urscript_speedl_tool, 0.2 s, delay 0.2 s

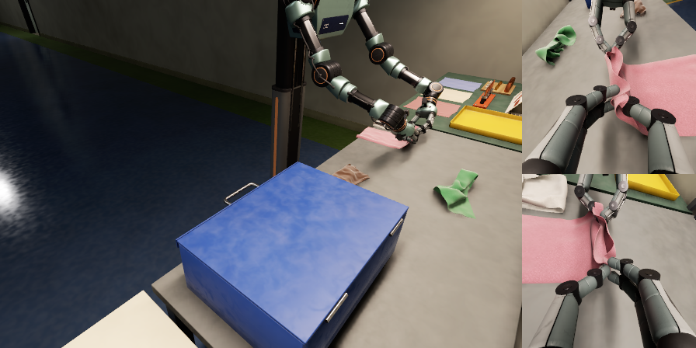R 640 575 1187, 64 62 45, 72 -27 -64, 0, tips 0 -7 146, 12 6 148, -12 5 148. L 721 575 1276, -44 54 -72, -72 28 64, 0, tips 0 15 142, 12 6 144, -12 5 143. Base. Camera 1458, 0 54 84, 100 0 0

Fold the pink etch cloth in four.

speedl(in_tool([0.000, 0.000, 0.000, 0.00, 0.00, 0.00]), a=5) # right
rq_move(255) # right
set_thumb([0.000, 0.017, -0.012]) # right
set_index([0.000, -0.010, -0.007]) # right
set_middle([0.000, -0.015, -0.008]) # right
speedl(in_tool([0.000, 0.000, 0.000, 0.00, 0.00, 0.00]), a=5) # left
rq_move(255) # left
set_thumb([0.000, 0.000, 0.000]) # left
set_index([0.000, 0.000, 0.000]) # left
set_middle([0.000, 0.000, 0.000]) # left
set_base([0.000, 0.000, 0.00])
